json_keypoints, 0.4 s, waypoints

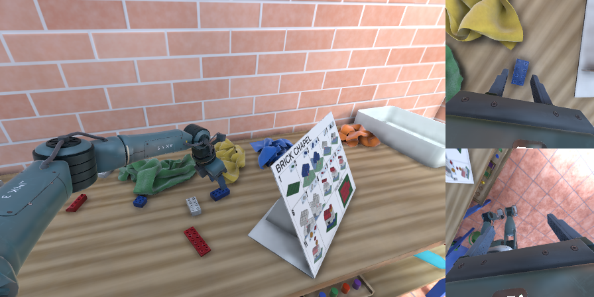R 330 -301 366, 0 0 -100, 0 -100 0, 110. L 639 266 63, 30 -17 -94, -49 -87 0, 47. Base. Head 22 31. Camera 113 34 539, 80 32 -51, 38 -93 0
{"right": {"points": [329.9, -301.2, 485.9, 329.9, -236.2, 365.9, 329.8, -366.2, 365.8]}, "left": {"points": [603.7, 286.2, 176.0, 623.1, 236.4, 63.4, 655.8, 295.1, 63.1]}, "base": [0.0, 0.0, 0.000], "head": [0.386, 0.539]}

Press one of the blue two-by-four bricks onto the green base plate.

{"right": {"points": [330.0, -301.2, 485.6, 330.0, -236.2, 365.7, 329.8, -366.2, 365.6]}, "left": {"points": [604.7, 282.9, 154.7, 623.2, 232.5, 42.1, 657.1, 291.1, 41.8]}, "base": [-0.1, 0.0, 0.000]}
